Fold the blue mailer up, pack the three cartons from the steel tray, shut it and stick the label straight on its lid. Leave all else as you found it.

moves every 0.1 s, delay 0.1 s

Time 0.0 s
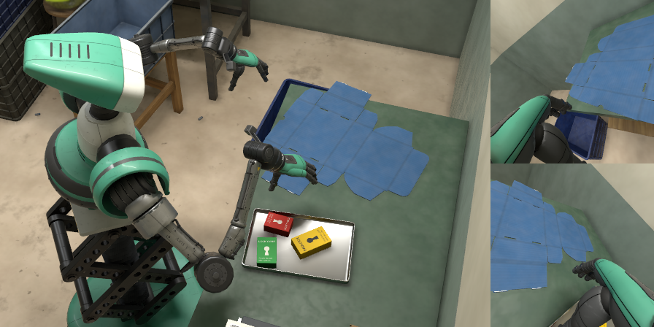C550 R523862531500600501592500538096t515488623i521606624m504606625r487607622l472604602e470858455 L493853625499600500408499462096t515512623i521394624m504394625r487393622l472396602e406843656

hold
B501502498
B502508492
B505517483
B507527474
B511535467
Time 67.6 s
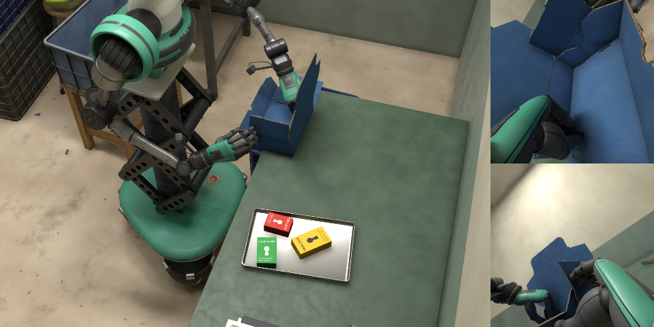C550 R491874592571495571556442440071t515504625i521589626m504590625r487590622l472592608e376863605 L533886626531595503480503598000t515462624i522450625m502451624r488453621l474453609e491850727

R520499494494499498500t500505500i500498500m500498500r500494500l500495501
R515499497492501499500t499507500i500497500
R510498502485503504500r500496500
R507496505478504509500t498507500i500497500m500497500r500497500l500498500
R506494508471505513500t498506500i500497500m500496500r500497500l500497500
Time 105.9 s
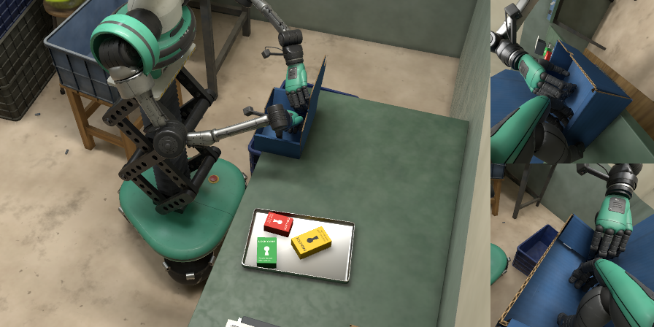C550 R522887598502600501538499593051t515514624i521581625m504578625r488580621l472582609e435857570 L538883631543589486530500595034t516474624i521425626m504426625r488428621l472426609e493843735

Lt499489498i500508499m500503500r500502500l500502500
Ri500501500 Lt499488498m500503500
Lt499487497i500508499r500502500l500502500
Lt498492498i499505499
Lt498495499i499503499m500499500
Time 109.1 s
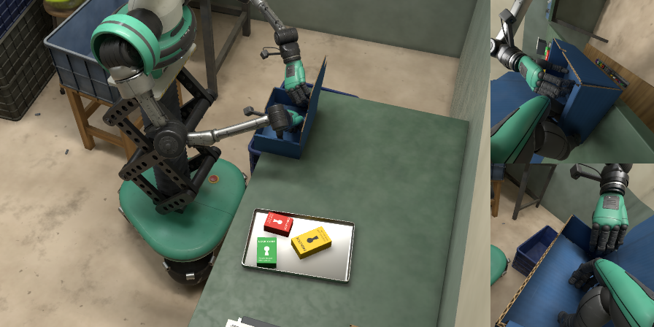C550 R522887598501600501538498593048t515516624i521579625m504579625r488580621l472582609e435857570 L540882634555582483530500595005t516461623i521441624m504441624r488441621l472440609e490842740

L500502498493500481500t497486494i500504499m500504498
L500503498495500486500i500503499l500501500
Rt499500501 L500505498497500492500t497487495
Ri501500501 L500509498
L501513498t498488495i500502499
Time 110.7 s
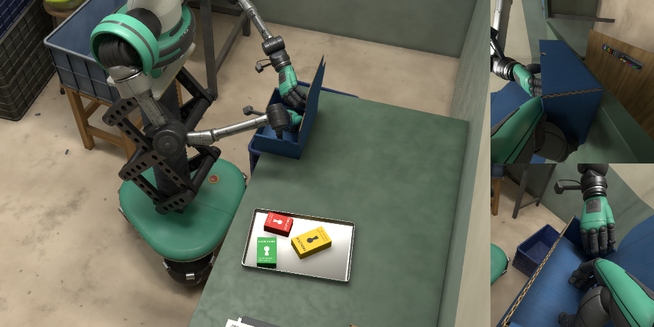C550 R522887599502600500538499592049t514516624i521579625m504579625r488580621l472582609e435857570 L540886633572565476530501595008t509465624i521443624m504442624r487441621l472441609e482845743

Rt503496501 Lt501500499i500496500m500496500r500496500l500496500
Lt503505501i500494501m500494501r500494500l500492500
Ri500501501 Lt506507501i500494501r500495500l501493499
Lt507507501i500495501m500496501l501494500
Rt504495500 Lt504503501r500498501
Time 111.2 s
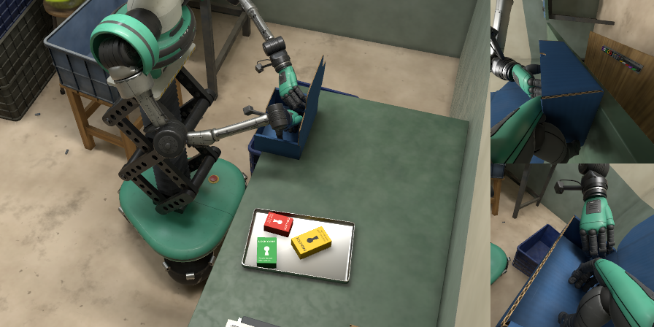C550 R522887599502600500538499593049t514516624i521579625m504579625r488580621l472582609e435857570 L539886632571566476531501595021t511471624i521436625m504435624r487434621l472433610e482845742

Lt501500500
Rt504494500 Li500499500
Ri500502500
R499510498t503490500i500508500m500505500r500506500l500505500 L503511501t500495500i500504500m500504500r500506500l500505500
R499504498t503483500i500515499m500511500r500511500l500509499 L503507501
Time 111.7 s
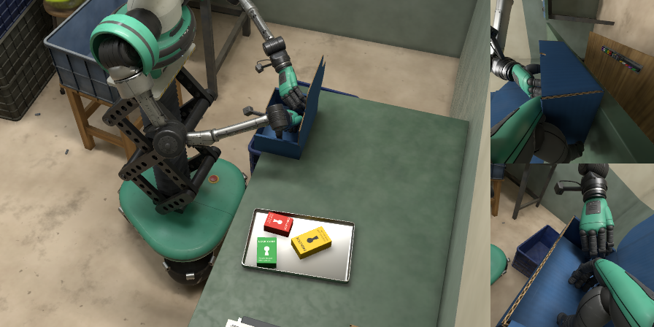C550 R522887599502600501538498593051t516513624i521579626m504579625r488580621l472582609e435857570 L539887632571567476531501595025t515473624i521433625m504433625r487432622l473430610e482845742

R500494498t502476499i501523499m500516500r500515500l500513498 L503503501i500504500m500504500r500506500l500506499
R501482499t500483499i501525498m500515500r500512500l500510497 L503500501t500496500i500505500m500504500r500506500l500506499
R502468499t497497500i500510499 L502498501t500496500m500504500r500506500l500506500
R501459499t497503500i500497500m500503500r500503500 Lt500496500i500505500m500504500r500506499
R500458499t497504500i500493501 Lt500496500i500505500m500504500r500506499l500505500
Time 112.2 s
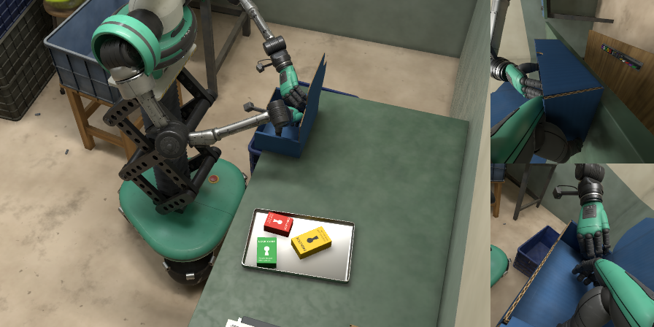C550 R522881598501600501538499593094t518492624i521604624m504597625r488596621l472596606e437856569 L541885632572565477530500595013t515467624i521440625m504439625r487442622l472439609e482845743

R500463498i500495501m500499500 Lt499500500i500505500m500504500r500501500l500506500
R495471493501503500500t499501500 Li500505500m500504500
R485477484502507499500 L502501499t500500499i500500499m500504500l500503500
R475482475504512498500 L507501496m500505500
R469485469505515498500e466512491 L513501491500501500500t501491498i499505499m500501500r500502499
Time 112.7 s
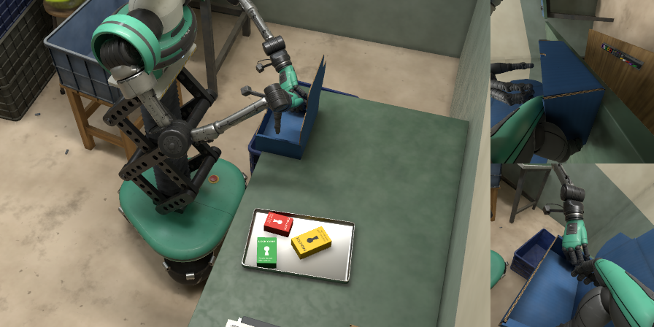C550 R520864595502600501542498591086t515497624i521597625m504597625r488597621l472597606e438853565 L541885632573564477530500595008t515468625i521445626m504445625r487444622l472446610e482845743

R472489471504514498500e468510494 L516501489t502475491i499513496m500504497r501504498l501502499
R480493479503510499500 L514500490500501500500t505463483i498519492m500507495r501505498
R490496488502505499500 L509500494t505461480i498520490m501509494r501505498l501503499
R496499495501502500500 Lm501509495
Li493518491m501508496l499502500
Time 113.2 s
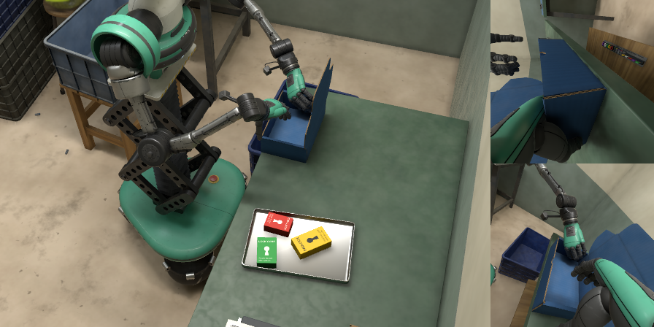C550 R509858583506600507558490581086t515497624i521597625m504597625r488597621l472597606e425857562 L547885628573564476532500595004t516466624i526448625m504447624r488446621l473447609e486846738

Li495520490
Ll500502499
Ll501503499
hold
R499500500
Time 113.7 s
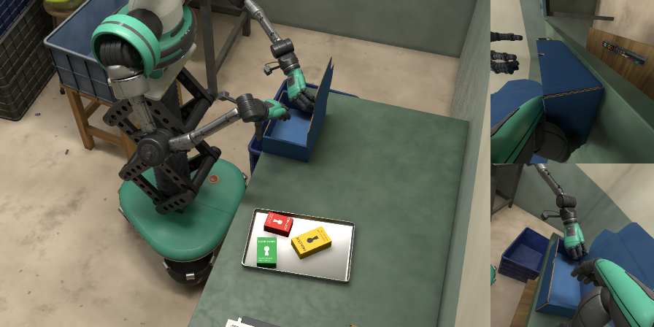C550 R509858583506600507558490581086t515497624i521597625m504597625r488597621l472597606e425857562 L547885628573564476532500595004t516465624i522447625m505446624r488446621l472447609e486846738

R498500500
hold
hold
hold
B501500500
B506499500
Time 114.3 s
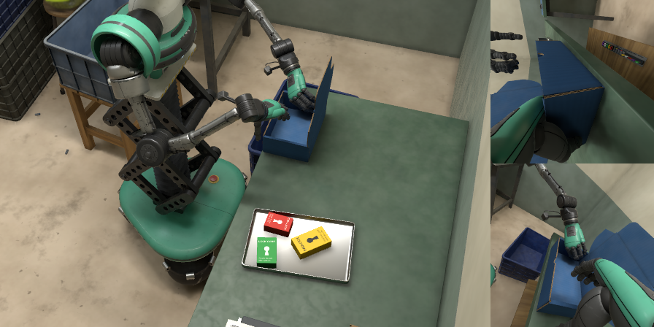C550 R508858583506600507558491581086t515497624i521597625m504597625r488597621l472597606e424858562 L547885628573564476532500595004t516465624i522447625m505446624r488446621l472448609e486846738

B515497500
Lt503463481i497522489l502502499 B524495500
R503502498 B532494500
B537493501
B541493501
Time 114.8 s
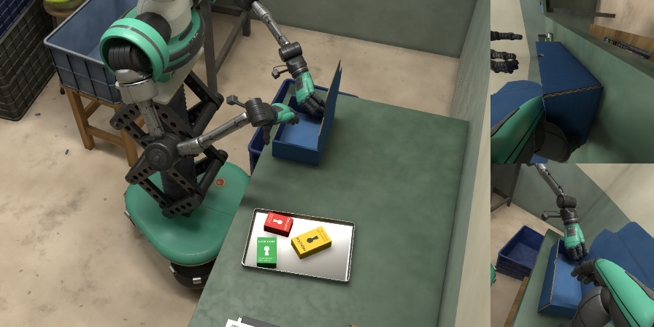C550 R517858577506600507558490581086t515497624i521597625m504597625r488597621l472597606e431858557 L555885623573564476532500595004t516465624i521447625m505446624r488447621l473448609e493846733

B541492501
B540492500
Lm500508496l501501500 B536493500
B531494500
B524496500
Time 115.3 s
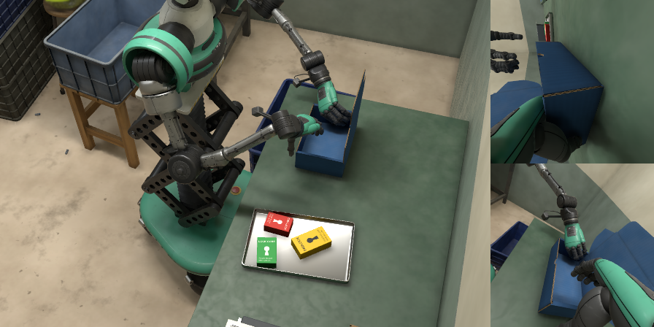C550 R534858566506600508558490581086t515497624i521597625m504597625r488597621l472597606e449858546 L572885611573565476531500595004t515465624i521447625m505446624r488447621l473447609e510846722

B516497500
hold
hold
hold
hold
